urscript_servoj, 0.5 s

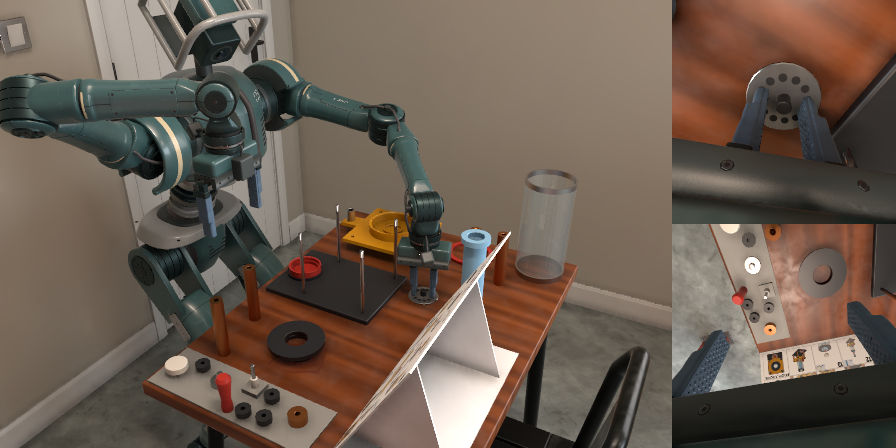R joints -13 125 30 111 -54 89 -145, 365 -321 332, 0 0 -100, 0 100 0, 110. L joints 82 9 -103 58 -90 73 -25, 559 50 17, 1 0 -100, -97 -26 -1, 29. Torso joints 331. Base. Camera 1029 -1023 818, -48 74 -47, 85 53 -4
servoj([-0.2298, 2.1779, 0.5259, 1.9457, -0.9376, 1.5581, -2.5379]) # right
rq_move(0) # right
servoj([1.4302, 0.1551, -1.7962, 1.0085, -1.5626, 1.2821, -0.4433]) # left
rq_move(187) # left
set_torso([0.331])
set_base([0.000, 0.000, 0.0000])

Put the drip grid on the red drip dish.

servoj([1.4298, 0.1477, -1.7965, 0.9970, -1.5593, 1.2893, -0.4481]) # left
rq_move(255) # left
